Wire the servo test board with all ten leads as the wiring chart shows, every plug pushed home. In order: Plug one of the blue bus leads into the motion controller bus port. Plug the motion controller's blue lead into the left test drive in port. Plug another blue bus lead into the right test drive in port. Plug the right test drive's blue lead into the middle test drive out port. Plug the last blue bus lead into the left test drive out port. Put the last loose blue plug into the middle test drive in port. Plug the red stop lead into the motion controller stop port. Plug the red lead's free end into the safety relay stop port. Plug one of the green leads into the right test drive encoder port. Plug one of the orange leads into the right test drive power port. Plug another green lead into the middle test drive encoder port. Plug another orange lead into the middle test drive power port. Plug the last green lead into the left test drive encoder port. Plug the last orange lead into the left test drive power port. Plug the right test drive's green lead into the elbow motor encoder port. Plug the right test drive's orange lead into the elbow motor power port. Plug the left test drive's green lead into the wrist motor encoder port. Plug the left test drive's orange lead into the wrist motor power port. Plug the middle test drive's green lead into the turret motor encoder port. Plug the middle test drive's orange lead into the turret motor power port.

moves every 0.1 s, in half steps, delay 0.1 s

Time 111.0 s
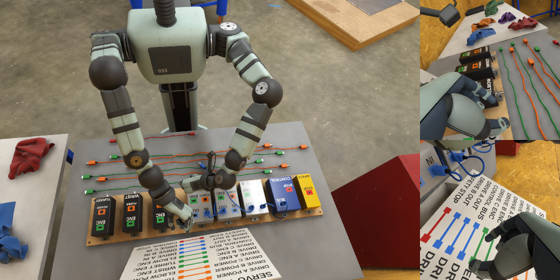C560 R486683278490575434599499484021t513516604i513562605m505536562r492534556e446600362 L487701325477586547589499545016t513481604i513441605m506463563r492466555e554624370

hold
hold
hold
hold
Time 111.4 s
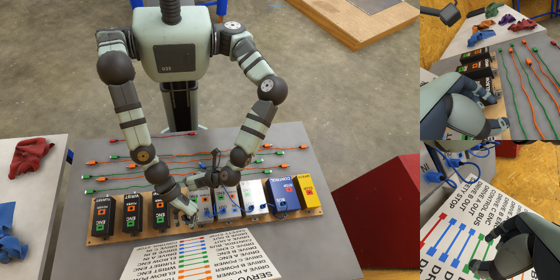C560 R491681281489574434599500485021t513516604i513562605m505536562r492534556e446599362 L491700327476586546589500546016t513481604i513441605m506463563r492466555e554623370

hold
hold
hold
hold
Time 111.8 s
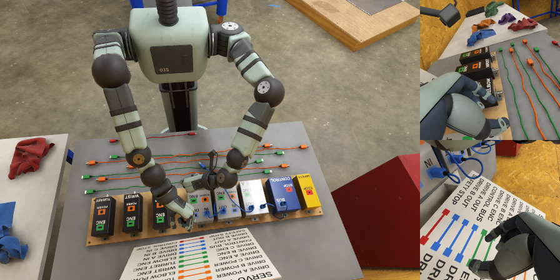C560 R488682279490575434599500484021t513516604i513562605m505536562r492534556e446600362 L489700326477586546589500545016t513481604i513441605m506463563r492466555e554624370

L522498519499492503500
L546502536496484506500
L572512554492476507500
L585524564492474507500
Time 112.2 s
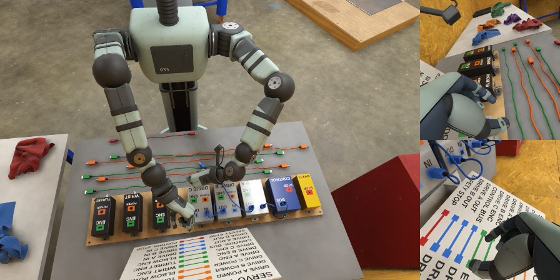C560 R489682279490575434599500485021t513516604i513562605m505536562r492534556e446600362 L496701331471586542585503552016t513481604i513441605m506463563r492466555e561622374

L582544563493474509500
L567562551494478507500
L537568531497486503500
L511558513498494501500
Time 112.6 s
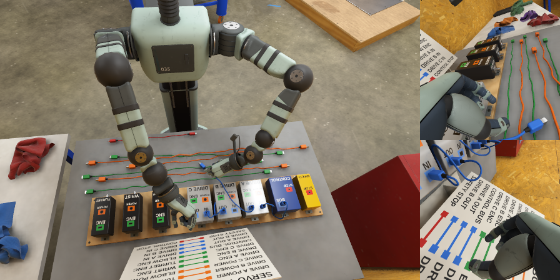C560 R489682280490574434599500485021t513516604i513562605m505536562r492534556e446600362 L513711342460586531575510566016t513481604i513441605m506463563r492466555e580626387

L499532503
L498510501
hold
hold
